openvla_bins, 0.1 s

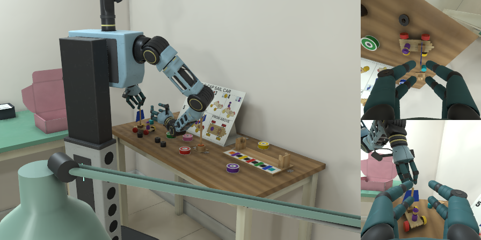R -127 -59 2011, -51 -48 71, 86 -29 42, 28, tips 18 -22 131, 19 22 131, -19 23 131, -19 -22 131. L -240 -84 2104, 19 79 58, -89 -11 45, 18, tips 19 17 131, 19 -17 131, -19 -17 131, -19 17 131. Base. Camera 719, 0 -95 -30

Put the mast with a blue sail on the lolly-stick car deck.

128 128 128 128 128 128 65 128 128 128 128 128 128 128 128 128 128 128 128 126 121 122 128 128 128 78 128 135 128 128 121 128 128 121 128 128 135 128 128 128 128
